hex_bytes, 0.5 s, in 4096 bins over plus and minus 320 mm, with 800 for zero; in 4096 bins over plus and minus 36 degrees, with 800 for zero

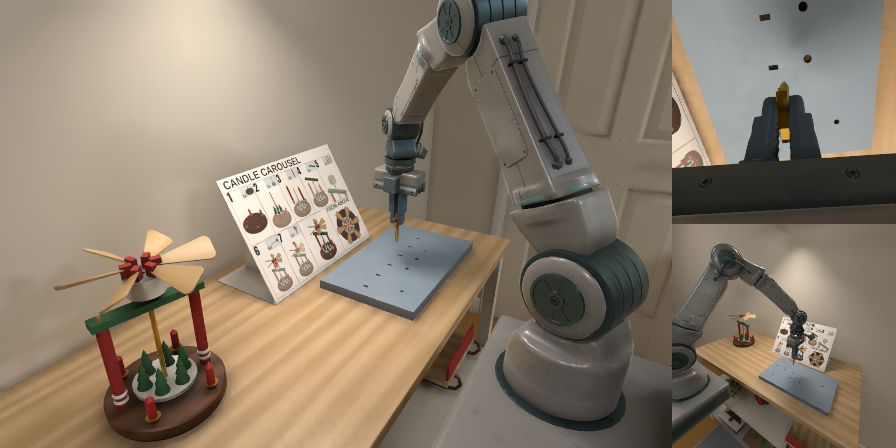R 142 392 933, 1 100 1, 80 0 -60, 8. Base. Camera 544, 0 40 92, 100 1 0

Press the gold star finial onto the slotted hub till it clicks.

4CA76968D8117F58F5FFF800800800
